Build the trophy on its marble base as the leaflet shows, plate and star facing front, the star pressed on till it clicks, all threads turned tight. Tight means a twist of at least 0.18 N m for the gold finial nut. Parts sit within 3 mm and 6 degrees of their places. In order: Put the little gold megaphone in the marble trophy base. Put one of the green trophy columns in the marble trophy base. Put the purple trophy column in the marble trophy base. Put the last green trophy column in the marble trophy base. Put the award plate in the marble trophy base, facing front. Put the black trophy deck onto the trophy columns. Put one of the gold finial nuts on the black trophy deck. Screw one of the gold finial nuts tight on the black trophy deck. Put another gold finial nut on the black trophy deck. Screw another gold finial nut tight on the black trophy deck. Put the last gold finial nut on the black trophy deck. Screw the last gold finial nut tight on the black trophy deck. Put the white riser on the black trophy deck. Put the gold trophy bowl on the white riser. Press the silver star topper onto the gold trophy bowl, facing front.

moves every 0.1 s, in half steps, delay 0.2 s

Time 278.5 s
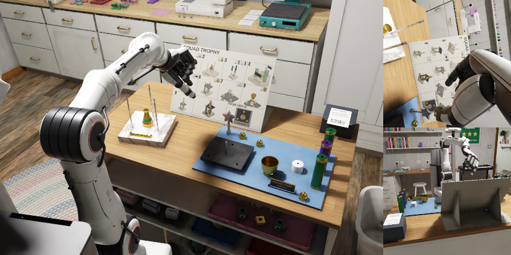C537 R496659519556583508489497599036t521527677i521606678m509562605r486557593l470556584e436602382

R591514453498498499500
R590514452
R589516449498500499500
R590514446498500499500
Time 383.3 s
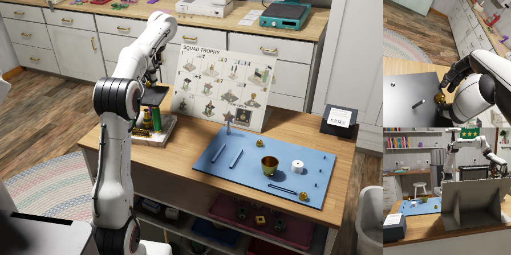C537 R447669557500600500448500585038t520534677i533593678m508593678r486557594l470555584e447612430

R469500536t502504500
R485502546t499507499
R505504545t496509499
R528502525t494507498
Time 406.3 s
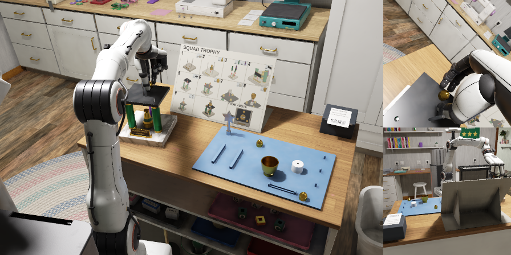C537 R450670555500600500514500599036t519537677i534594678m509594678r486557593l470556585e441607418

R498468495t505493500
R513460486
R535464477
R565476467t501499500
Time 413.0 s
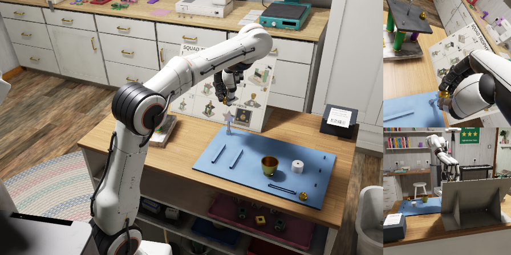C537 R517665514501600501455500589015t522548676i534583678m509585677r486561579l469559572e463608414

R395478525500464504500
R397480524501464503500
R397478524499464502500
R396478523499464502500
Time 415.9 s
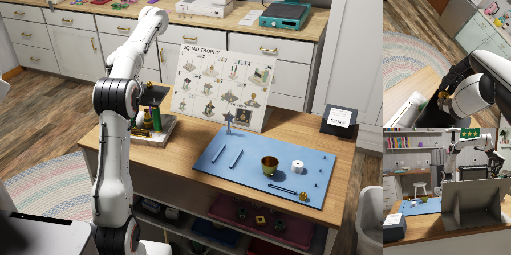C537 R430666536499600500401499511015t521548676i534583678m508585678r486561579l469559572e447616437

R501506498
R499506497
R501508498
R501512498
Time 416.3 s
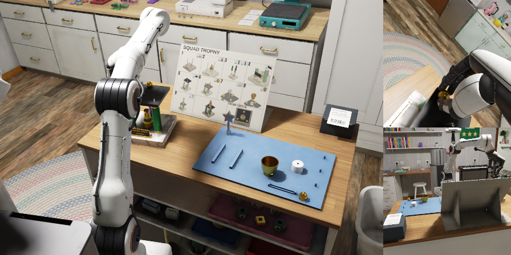C537 R430667537499600500401499511015t521548676i534583678m508585678r486561579l469559572e447616437

R499512497
R499510497
R499508497
R501506498
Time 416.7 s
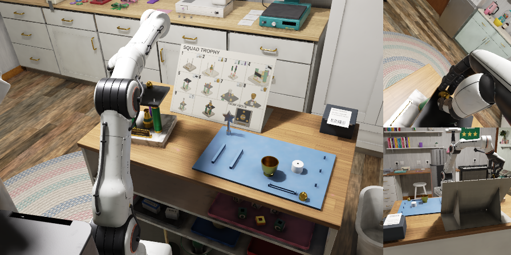C537 R430669537498600500401499511015t521548676i534583678m508585678r486561579l469559572e447616437

Rt501519494i498489496m500492496
Rt500517495i498490497
Rt500519494
R500504500t500515495i499492497m500493497
Rt500505499i500497499m500498499
R499504502500500496500t500499500i500501500m500501500
Rt500499500
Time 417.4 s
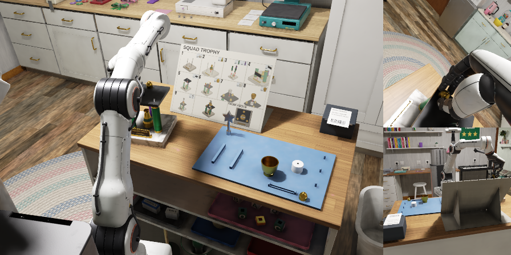C537 R430669537498600500401498511016t521547676i534583678m509585677r486561579l469559572e447616437

R500502500t500498500i499502500m500502500
Rt500498500i499502500m500503500
Rt500495499i500507499m500506500r500499502l500499502
Rt500495500i500509499m500506500
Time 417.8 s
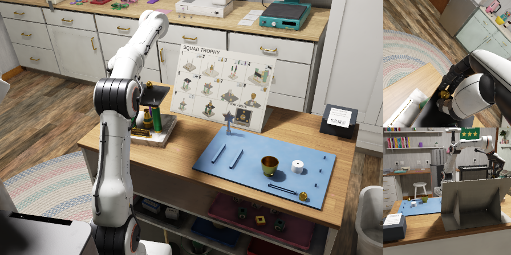C537 R430670537500600500401500511021t521545677i534586679m509588677r486561579l469559572e447616437

Rm500504500r500497509l501497507
Ri500503500r500498506l501498504
Ri500499500l501498508
Rr500498505
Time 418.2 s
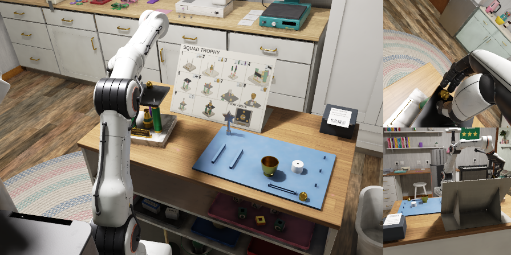C537 R430670537500600500401500511033t521540677i534595678m509593677r486558587l469556578e447616437

R497500496m500500501l501499506
hold
Rr500500503
Rr500501502
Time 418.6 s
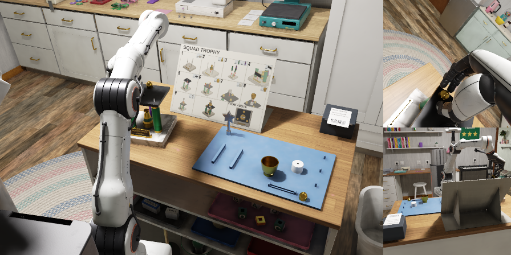C537 R430669537500600500401500511033t521540677i534593678m509593678r486556591l470555584e446616437

hold
R490502493
R472502480
R455500478
R445500489
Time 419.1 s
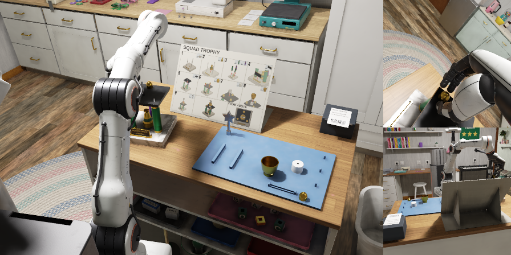C537 R427670535500600500401500511035t521538677i534593678m509593678r486557593l470555585e445615435

R445502509t499507499
R454500527t496510498
R482502538t494508498
R514504536t498502499
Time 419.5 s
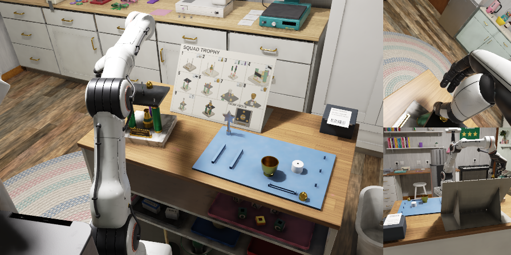C537 R417669536501600499401501511032t523540677i534593678m509593678r486557593l470555585e442615436

R538502523t500499500
R553500505t501497501
R548502488502500501500
R536504471t503490503
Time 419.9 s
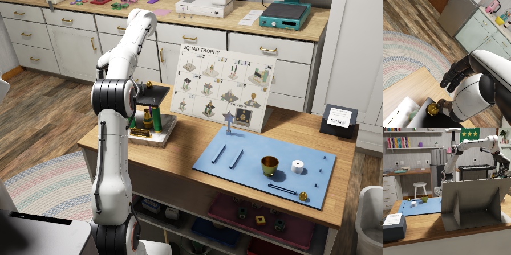C537 R422669542500600500401500511024t518548674i534593678m509593678r486557593l470555585e444619442

R515504460t506490502
R491500458t509496501
R469500472t507501500
R452500490t504503500
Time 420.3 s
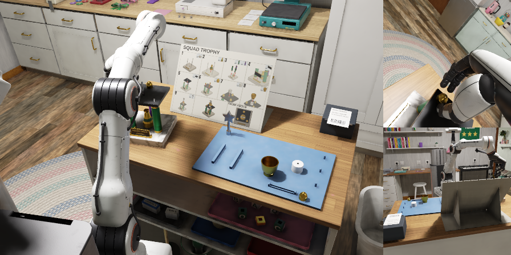C537 R427670535500600500401500511038t521534678i534593678m509593678r486557593l470555585e445614435

R449502509t501505499
R455502525t498509499
R481502535t495508499
R512502535t495504499
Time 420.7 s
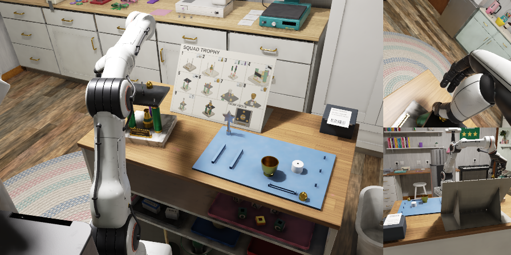C537 R417669536500600500401500511035t527538677i534593678m509593678r486557593l470555585e442615436

R538502523t497500500
R553502505t498498500
R551502487
R539504470t502490502
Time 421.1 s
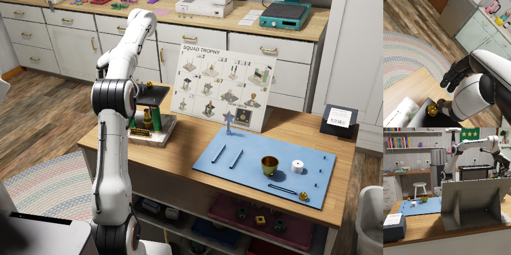C537 R422669542500600500401500511024t519548675i534593678m509593678r486557593l470555585e444619442

R515504460t505490502
R489502459t508496501
R467500471t506500500
R452500488t504503500
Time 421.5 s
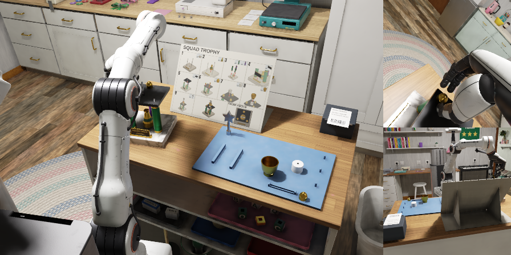C537 R427670536500600500401500511038t521534677i534593678m509593678r486557593l470555585e445614435

R449500509t501506499
R454500527t498509499
R479502534t494509499
R512504535t494505499
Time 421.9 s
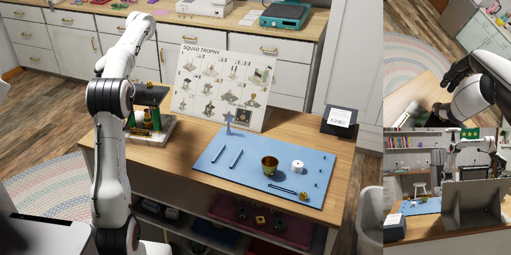C537 R417669536500600500401500511035t527537677i534593678m509593678r486557593l470555585e442615436

R538502523t497501500
R551502505
R548502488t500494501
R537504469t503490502
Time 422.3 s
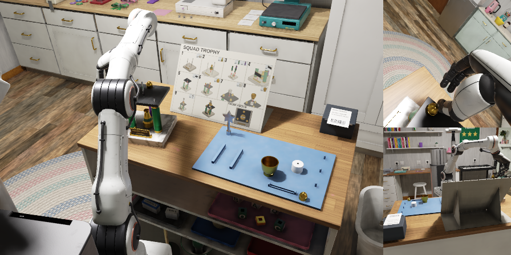C537 R424669542500600500401500511025t518547675i534593678m509593678r486557593l470555585e444619442

R513502460t505490502
R489500459t508496501
R469500472t506501500
R452502488t504504500
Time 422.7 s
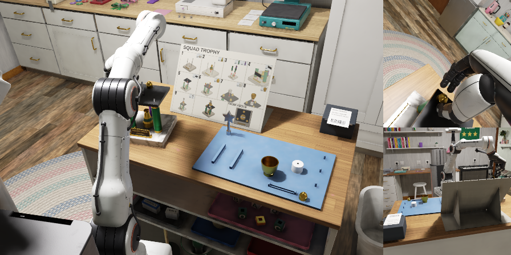C537 R427670535500600500401500511039t521534678i534593678m509593678r486557593l470555585e445614435

R447502508t501506499
R452500526t498509499
R481502535t495508498
R512504535t495504499
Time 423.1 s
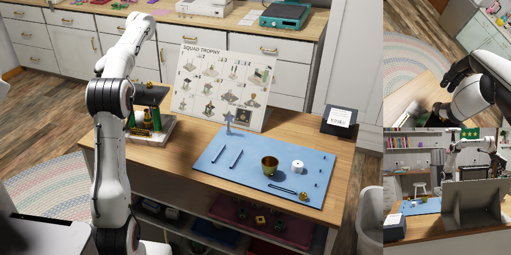C537 R417669536500600500401500511034t526538677i534593678m509593678r486557593l470555585e442615436

R538502523t497500500
R551500505
R548502488t500494501
R537504469t503491502
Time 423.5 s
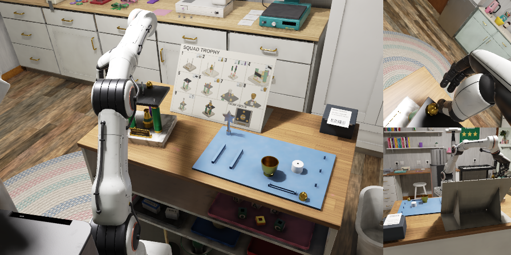C537 R422669542500600500401500511025t519547675i534593678m509593678r486557593l470555585e445619442

R515504460t505491502
R490502457t508496501
R467500471t506500500
R450500489t504503500
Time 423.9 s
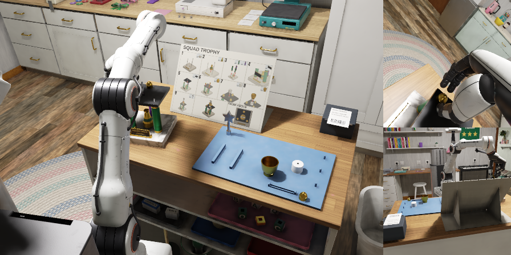C537 R427670535500600500401500511038t521534677i534593678m509593678r486557593l470555585e445614435

R449502509t501506499
R455500525t497509499
R479502534t494508499
R512504535t495504499
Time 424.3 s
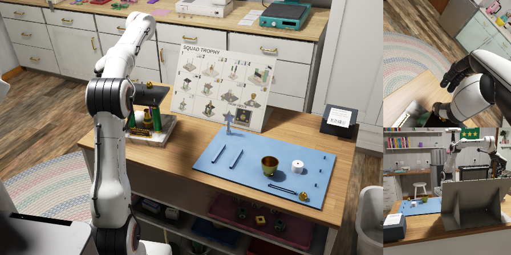C537 R417669536500600500401500511035t527538677i534593678m509593678r486557593l470555585e442615435

R538502523t498501500
R550500506t499498500
R553502488t500494501
R551502469t502490502
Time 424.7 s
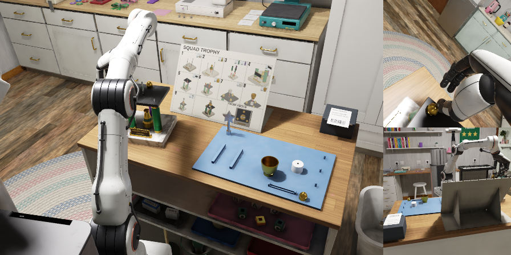C537 R422669542500600500401500511024t519548675i534593678m509593678r486557593l470555585e445619442

R537502465t506489503
Rt507494502
Rt501500500
Rt499503499
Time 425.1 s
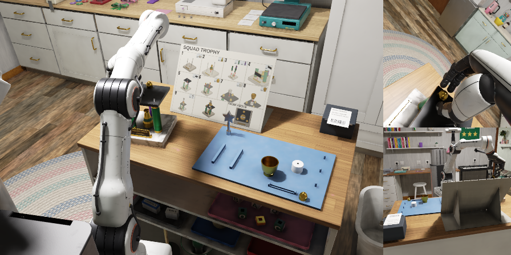C537 R430669537500600501401499511036t522536677i534593678m509593678r486557593l470555585e447616437

R499502497
R495502497
R487502498
R479502492
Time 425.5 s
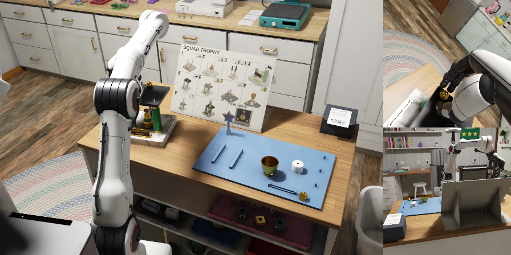C537 R430670537500600500401500511033t521539677i534593678m509593678r486557593l470555585e447616437

R476502477
R465500476
R452500490t501506499
R447500508t500509499
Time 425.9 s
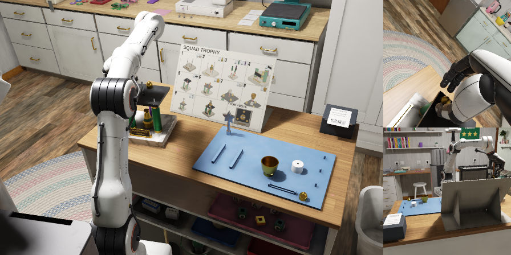C537 R425670534500600500401500511040t521533678i534593678m509593678r486557593l470555585e444614433

R454500527t497512498
R483502536t495508499
R515504534t498502500
R538502523t499498500
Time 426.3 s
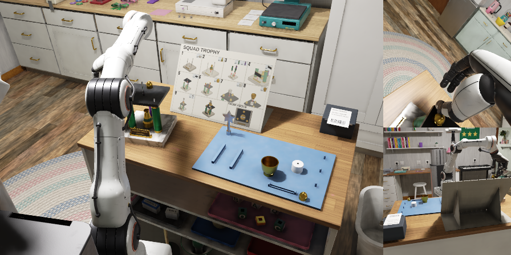C537 R416670539501600499401501511029t522543676i534593678m509593678r486557593l470555585e442616438

R550502506t500496500
R548502488
R539502470t503489503
R515502460t506488503
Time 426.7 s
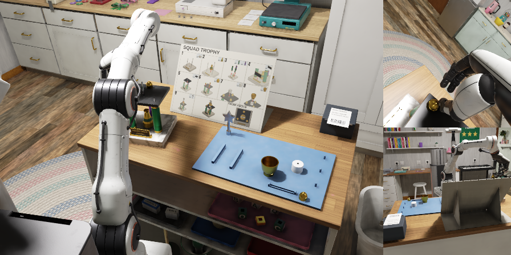C537 R425669541500600500401500511024t516548674i534593678m509593678r486557593l470555585e445618441

R491504458t510492503
R468504469t508499501
R452502488t505502500
R451500510t502505499
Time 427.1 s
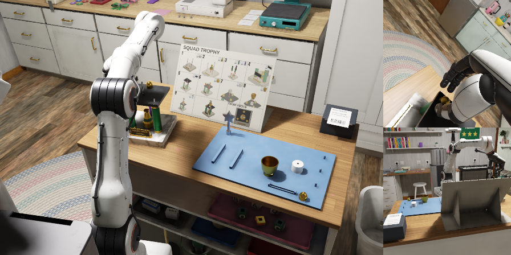C537 R424670534500600500401500511039t523533678i534593678m509593678r486557593l470555585e444613433

R458500527t498507498
R484502534t496506499
R512504535t494504499
R539502521
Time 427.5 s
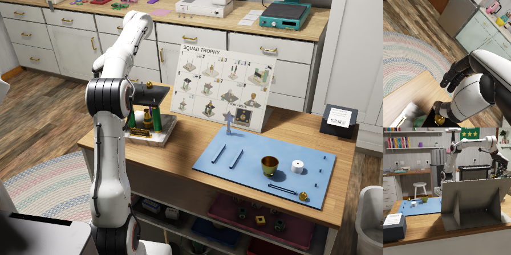C537 R416669539501600500401501511033t525539677i534593678m509593678r486557593l470555585e442616438

R553502505t498499500
R550500489t498492502
R539502470t501488503
R517504459t505486503
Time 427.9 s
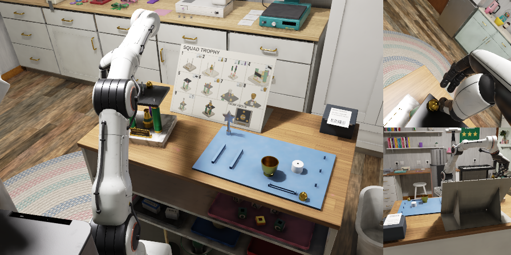C537 R425669541500600500401500511023t516549674i534593678m509593678r486557593l470555585e445618441

R494504457t510490503
R468502469t509498501
R452502488t505501500
R449502509t502504499
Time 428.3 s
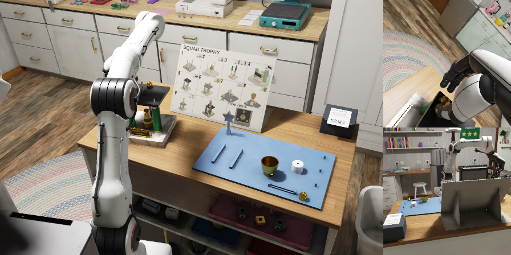C537 R424669534500600500401500511040t523532678i534593678m509593678r486557593l470555585e444614433

R457500526t498507499
R484502534t495507499
R514504536t492507499
R538502523t496503499
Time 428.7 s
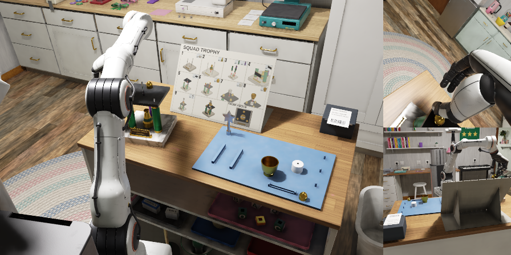C537 R416669538501600500401501511035t525537677i534593678m509593678r486557593l470555585e442616438

R553502505
R551502487t499494501
R539502470t502491502
R515504460t505489503
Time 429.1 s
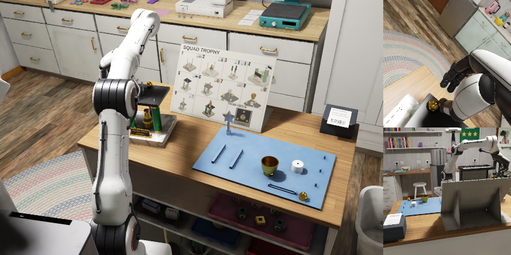C537 R425669541500600500401500511025t516547674i534593678m509593678r486557593l470555585e445618441

R491504458t509493502
R468502469t509499501
R452500488
R449502509t502505499
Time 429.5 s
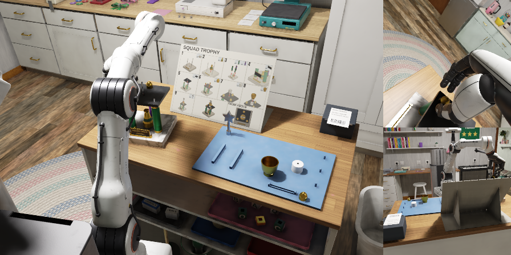C537 R425670534500600500401500511039t523533678i534593678m509593678r486557593l470555585e445614433

R455502525t498508499
R482502538t495507498
R516502545t494505499
R543502534t497501500
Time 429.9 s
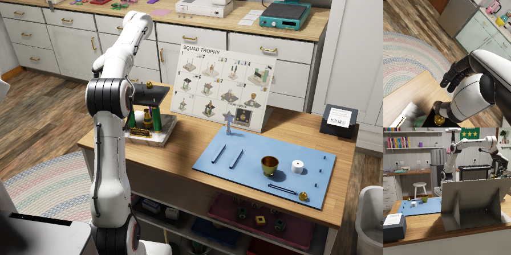C537 R416670539501600500401501511033t525539677i534593678m509593678r486557593l470555585e442616438

R558502513
R554500484
R542500458
R523498456
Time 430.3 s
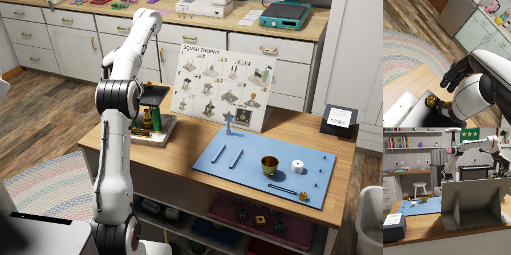C537 R427670542500600500401500511032t522540677i534593678m509593678r486557593l470555585e446620442

R509498478
R501502494
hold
hold
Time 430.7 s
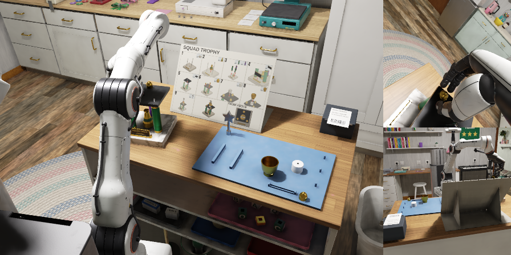C537 R430669537500600500401500511032t522540677i534593678m509593678r486557593l470555585e447616437

R501504498t500506500i500497501m500494500
R501508498
Ri500496500m500494499
R499504497t500505500i500494500m500494500
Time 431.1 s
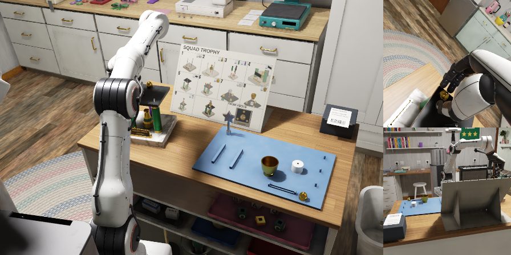C537 R430670537500600500401500511025t522544677i534591678m509589678r486557593l470555585e447616437

Rt500505500i500494500m500498500
R499504497500502500500t500501500i500494500m500500499
R499504497500518500500m500500499
R499504497500534500500t501515496i499493498m500491497r500500499l500501498
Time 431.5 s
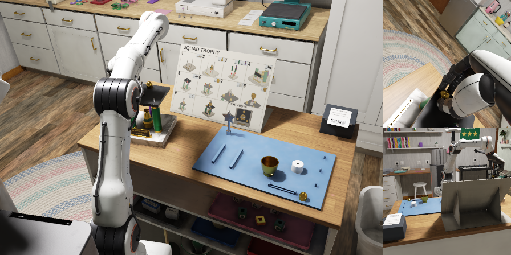C537 R430670537500600500401500512019t521546678i534586679m509587679r486557593l470555585e447616437

R501504498502544501500t503528491i498489496m500486495r500500496l501500496
R501504498502550501500t505538485i497484493m499482492l501501496
R499502497502552501500r500500496l501501496
R499502497502552501500m499482492r500500496l501501496
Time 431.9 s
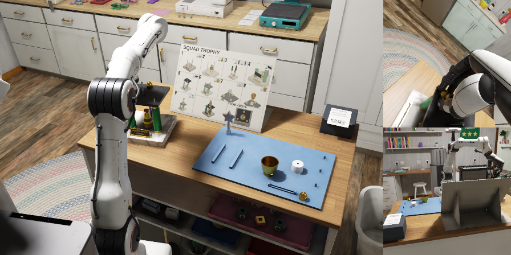C537 R430670537500600499409501541014t519549677i534583678m509585678r486557590l470556581e445610427

R498502499504552500500t509535486r500500496
R498502499503552499500m499481492r500501496l500501497
R498502499503550499500t510535486r499501496l500501497
R500502500503546499500
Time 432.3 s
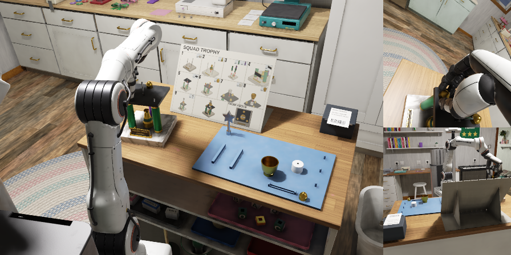C537 R430671536500600499432501573013t517549676i535582677m509586678r487557586l470557577e442605414

R500502500503542499500t511535486r499501496l500501497
R500502500503538499500
R500502500503534499500
R500500500502528501500t512535486i496485495r500502499l500501498
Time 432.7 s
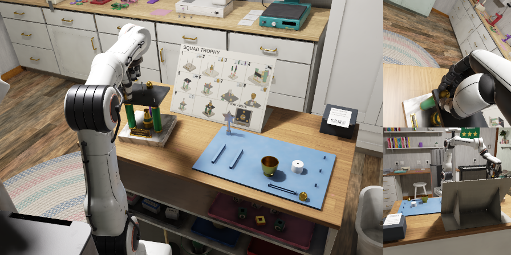C537 R430671536500600500458500591013t517550676i535582677m508586678r486558581l469558574e440603406

R500500500500518500500
Rt514535486r500502499
hold
hold
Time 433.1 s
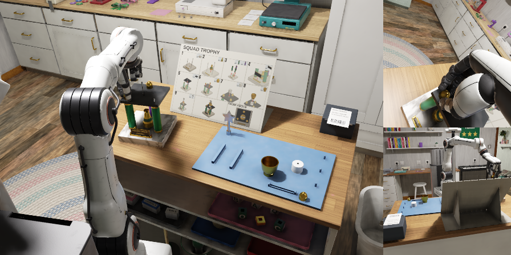C537 R430671536500600500470500595013t517550676i535582678m508586678r486560580l469559572e440603403

hold
Rt508518494i498493497m500490496
Rt499500500i500499500m500499500
Rt500499500i500501500m500501500
Rt500499500i500502500m500502500
Rt501499500i500502500m500502500
Rt501498500i500503500m500502500
Rt503492500i500509500m500507500r500500504l501498505
Rt504492500i500512500m500506499r500498505l500498505
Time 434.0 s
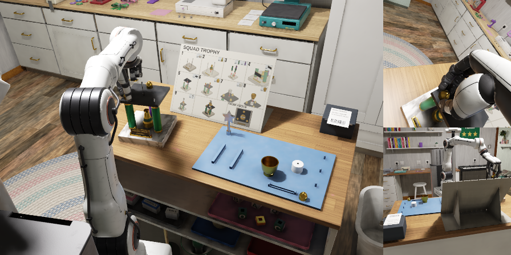C537 R430670536500600500471500596019t516546677i535585678m508589679r486560580l469559572e440603403

Ri499508500m500504499r500496506l501497508
Rt502498500i499502500r500498507l500499505
Rr500499506l500500504
Rt501500500r500501505l501500502
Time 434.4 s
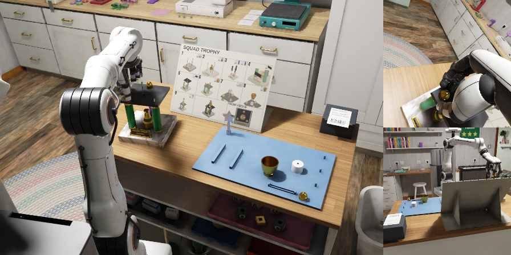C537 R430670536500600500471500596036t520538677i535595678m508594678r486557586l469556579e440603403

Rr500500503l501500502
Rr500500503l501500502
Rl500500502
Rl500499502
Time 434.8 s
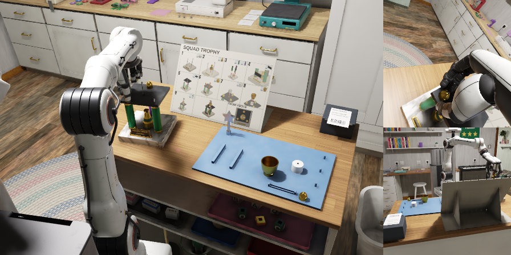C537 R430670536500600500471500596035t521538677i534594678m508594678r486557593l470557583e440603403

hold
Rl501499501
hold
R502504501
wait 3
Rt500505500i500496500m500495500
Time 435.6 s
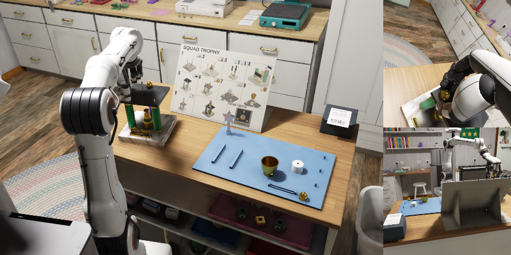C537 R430671537500600500471500596035t521538677i534594678m508594678r486557594l470555585e440603403

R499500497
Rt500505500i500495500m501495500
Rt500504500i500495500m501495500
Rt500504500i500495500m500495500
Rt500504500i500495500m500499500
